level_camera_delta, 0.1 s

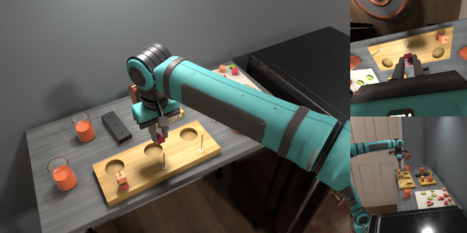R -70 576 514, 0 100 1, -88 0 -48, 21. Base. Camera 1625, -3 70 71, 100 5 0

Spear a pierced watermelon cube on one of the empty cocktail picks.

R502503498500500500498 B500500500
